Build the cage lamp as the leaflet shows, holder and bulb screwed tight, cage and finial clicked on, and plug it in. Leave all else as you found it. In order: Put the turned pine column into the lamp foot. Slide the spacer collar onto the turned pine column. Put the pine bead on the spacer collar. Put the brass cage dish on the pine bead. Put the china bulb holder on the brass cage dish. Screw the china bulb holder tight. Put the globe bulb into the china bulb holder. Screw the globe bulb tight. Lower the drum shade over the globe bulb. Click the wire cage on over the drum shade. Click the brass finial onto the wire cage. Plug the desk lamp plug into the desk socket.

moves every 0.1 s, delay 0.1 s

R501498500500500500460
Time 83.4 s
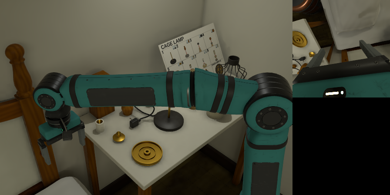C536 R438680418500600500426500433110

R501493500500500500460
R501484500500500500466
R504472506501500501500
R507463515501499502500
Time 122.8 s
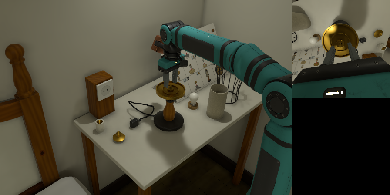C536 R524680521500600500430500429040

R448474490500467500500
R440485488500462500500
R438492487500460500500
R437495486500459501500
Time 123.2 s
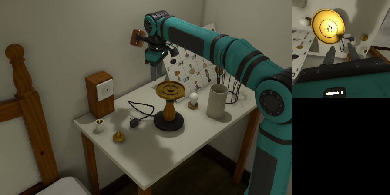C536 R506673517501600500464501407040

R437496487499459501500
R436496487499459501500
R436496487499459501500
R436496487500459501500
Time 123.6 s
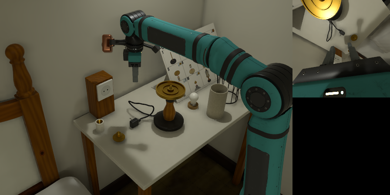C536 R484672513501600500512500401040

R437499487500459501500
R437505487500459501500
R440516488499461500500
R446528489499465500500
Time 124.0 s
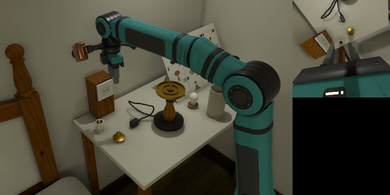C536 R463673509500600500557500418040

R457542491499472500500
R470553493500480501500
R482560495500488501500
R492563498500494501500
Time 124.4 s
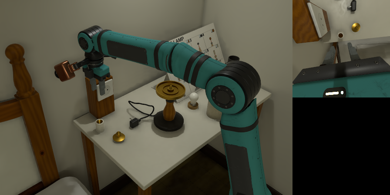C536 R450689506501600500577500436040

R498563499
R500561500
R501551499
R501538499
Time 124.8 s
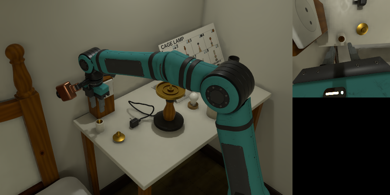C536 R449711506501600500578499438040

R501523499
R501512500
R501503500
hold
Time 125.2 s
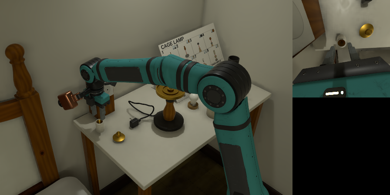C536 R449717506500600500578500438040

hold
hold
R501499500
hold
R502499500
hold
hold
R501499500
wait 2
R501507500500500500520
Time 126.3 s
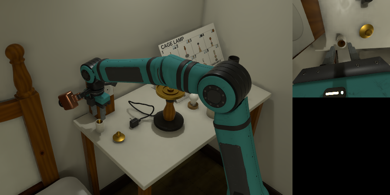C536 R450717506500600500578500438040

R501516499
R501525499
R501529499
R501527499
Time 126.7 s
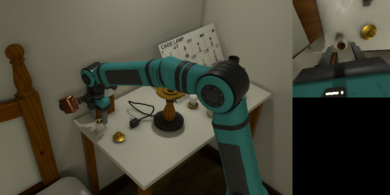C536 R450723506500600500578500438060

R501523499
R501514499
hold
hold
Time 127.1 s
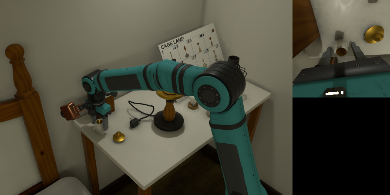C536 R450731506500600500578500438060

hold
R501499500500500500460
R501499500500500500460
R501499500500500500460
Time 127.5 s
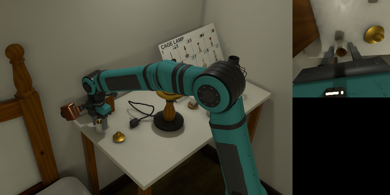C536 R450731506500600500578500438037

R501499500500500501490
R501497500500500501490
R501490500500500500490
R501479500
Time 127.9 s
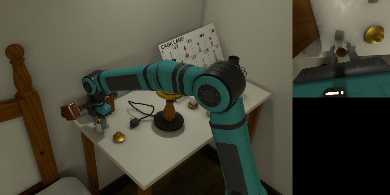C536 R450730506500600500578500438037

R501462500500500500500
R501447500
R501436500
R502432500
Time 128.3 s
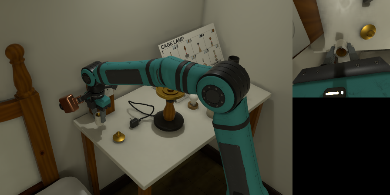C536 R450718506500600500578500438037

R506432501500498500500
R513433502500496500500
R525437504500493500500
R536444507500490500500
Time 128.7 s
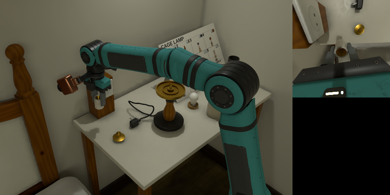C536 R452696507500600500580500440037

R549454509500486500500
R557466511500483499500
R564476512500482499500
R566484512500481499500
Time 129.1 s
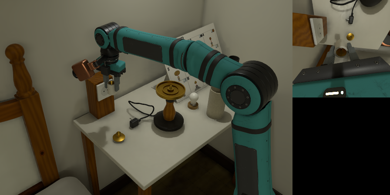C536 R471680510499600500590500457037

R568489512500481500500
R568490512500480500500
R568491513500480499500
R568491513500480499500
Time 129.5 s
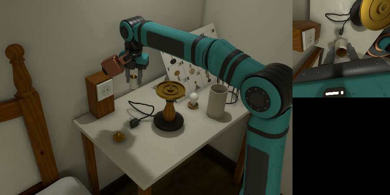C536 R491677514499600499597501476037

R568491513501481499500
R568491512501481499500
R565494512501481499500
R559499511500483499500
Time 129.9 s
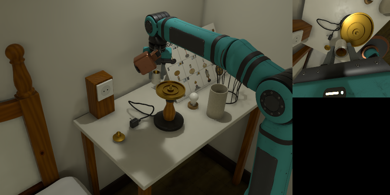C536 R516674519499600500600501502037

R541507508500488499500
R524514504
R509513501
hold
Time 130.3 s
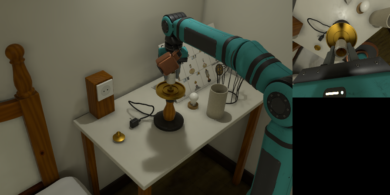C536 R527677521500600500599500513037

hold
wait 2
R500499499500499500500
R500501498
R499506498
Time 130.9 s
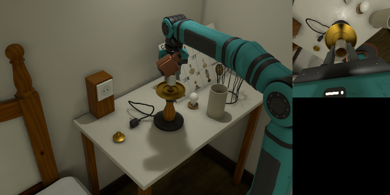C536 R527678521500600500599500513037

R499509498500500499500
R499510499
R500508499
R500507499
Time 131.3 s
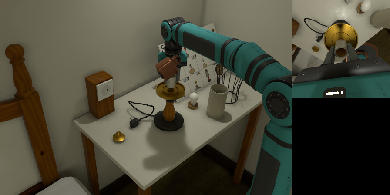C536 R527682521501600500599499513037

R501506499501512500500
R500503499501534500500
R500501499501554500500
R500501499501566500500
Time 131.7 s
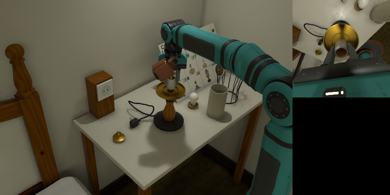C536 R527683521501600500599499483037

R500501499501569500500
R500501499501569500500
R500501499501569500500
R500500499501569500500
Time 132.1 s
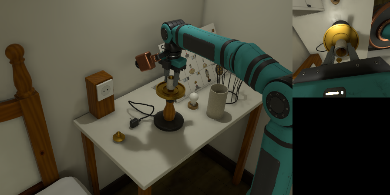C536 R527683521501600500564499423037

R500500499501569500500
R500500499501569500500
R501500499502569500500
R501500499502569499500
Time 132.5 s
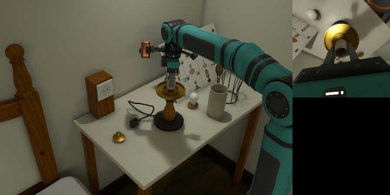C536 R527683521500600499488499401037

R501500499501569499500
R501500499501569499500
R501500499501569499500
R501500499501569499500
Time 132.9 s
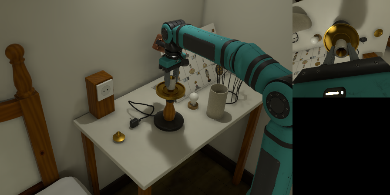C536 R527683521500600500414500449037

R501500499501570499500
R501500499501570499500
R501500498501569499500
R501500498501569499500
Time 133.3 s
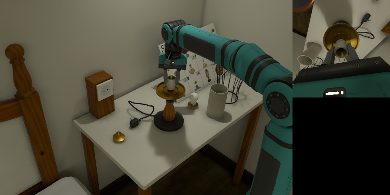C536 R527683521500600500404500528037

R501500498500569499500
R501500498500569499500
R501500498500569499500
R501500498500569499500
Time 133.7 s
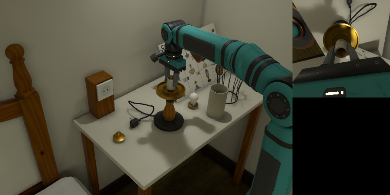C536 R527683521500600501446500584037

R500500498500569500500
R500500498500569500500
R500500498500569500500
R500500498500569500500
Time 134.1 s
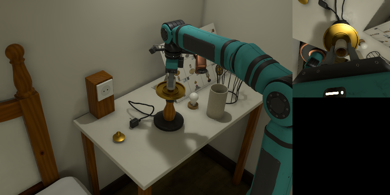C536 R527683521501600500523500597037

R500500498500557500500
R500500498500536500500
hold
hold
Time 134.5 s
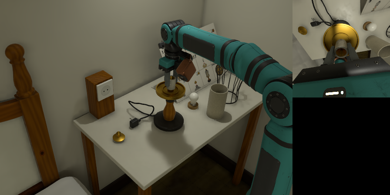C536 R527683521501600500575500566037

hold
hold
R500500498500500500515
R500500498500500500513
hold
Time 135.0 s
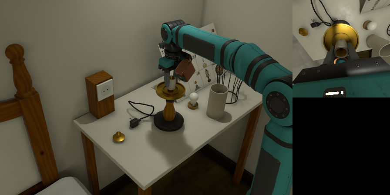C536 R527684521501600500575500566050

hold
R501498500500488500500
R501498500500466500500
R501498500500445500500
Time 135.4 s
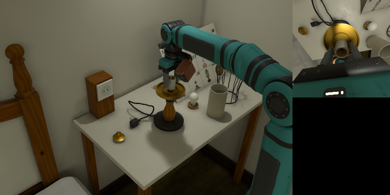C536 R527683521501600500566500575050

R500499499500433500500
R500499499500430500500
R500499499500430500500
R500499499500430500500
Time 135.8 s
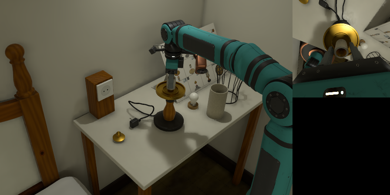C536 R527683521501600500502500600050

R501499499500431500500
R501499499500430500500
R501498499500430500500
R500498499500430500500
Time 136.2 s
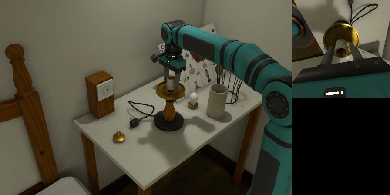C536 R527683521501600499421501561050

R500498499501431500500
R500499499500431500500
R501499499500430500500
R501499499500430500500
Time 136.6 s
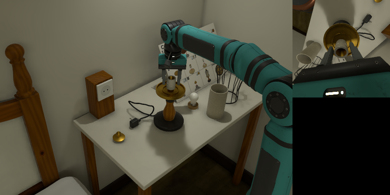C536 R527683521501600500401501483050

R501499499500430501500
R500498499500431501500
R500498499499430500500
R500499499499430500500
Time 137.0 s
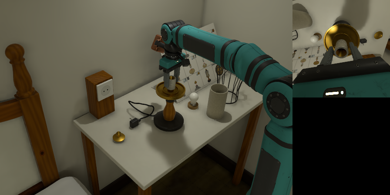C536 R527683521501600500437501422050

R501499499499430500500
R501499499499431500500
R501498499499431500500
R500499499499430500500
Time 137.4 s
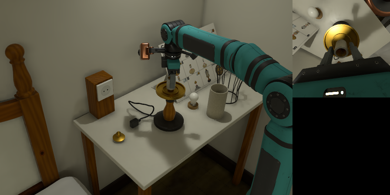C536 R527683521501600500525500403050

R500499500499430500500
R500499500499430500500
R501499499499430500500
R501499499499430500500
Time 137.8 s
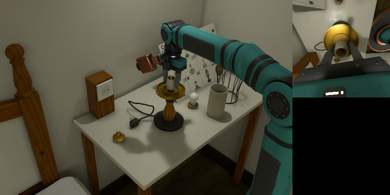C536 R527683522501600501589500454050

R501498499499431500500
R500498499499443500500
R500499499499465500500
R500499499
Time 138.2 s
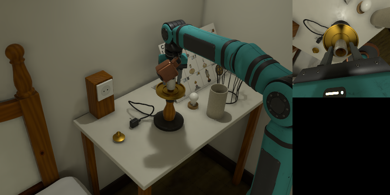C536 R527683521500600500598500517050

hold
hold
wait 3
R499499498
hold
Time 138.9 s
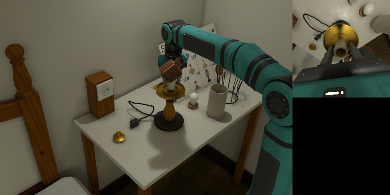C536 R527683522500600500597500524050

hold
hold
hold
R501499499501500500460
R501499499501500500460
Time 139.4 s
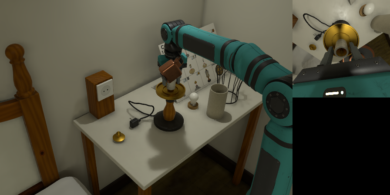C536 R527683521500600500597500524050

R501498498500500500460
R500498498500500500490
R500498498500512500490
R500498498500534500490
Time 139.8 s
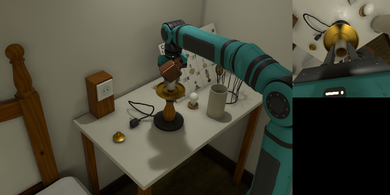C536 R527683521500600500597500523037

R500499498500555500500
R500499499501567500500
R500499499501570500500
R500499499501570500500
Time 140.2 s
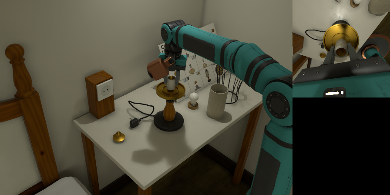C536 R527683521500600500596500473037

R501499499501570500500
R501499498501570500500
R501499498501570500500
R501499498501570499500
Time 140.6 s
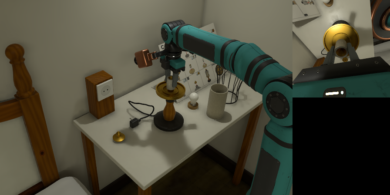C536 R527683521500600500535500406037

R501499498501570499500
R501499498501570499500
R501499498501570499500
R501499498501570499500
